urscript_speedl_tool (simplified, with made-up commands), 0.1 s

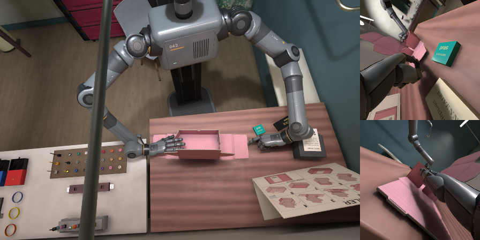R -151 1066 225, 59 81 -1, 80 -59 13, 28, tips 58 103 74, 33 144 95, 6 152 102, -22 145 96. L 328 1046 216, -20 93 -31, 98 17 -10, 0, tips 35 -77 94, 29 -108 122, 6 -40 65, -13 -37 59. Base. Camera 1858, -9 94 34, 100 10 0

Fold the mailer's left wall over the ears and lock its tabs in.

right: speedl(in_tool([0.000, 0.000, 0.000, 0.00, 0.00, 0.00]), a=5)
right: rq_move(181)
right: set_thumb([0.000, 0.000, 0.000])
right: set_index([0.000, 0.000, 0.000])
right: set_middle([0.000, 0.000, 0.000])
right: set_ring([0.000, 0.000, 0.000])
left: speedl(in_tool([0.042, 0.004, -0.014, -0.11, -0.12, -0.58]), a=5)
left: rq_move(255)
left: set_thumb([0.000, 0.000, 0.000])
left: set_index([0.001, 0.009, 0.004])
left: set_middle([0.000, 0.000, 0.000])
left: set_ring([0.000, 0.000, 0.000])
set_base([0.000, 0.000, 0.00])
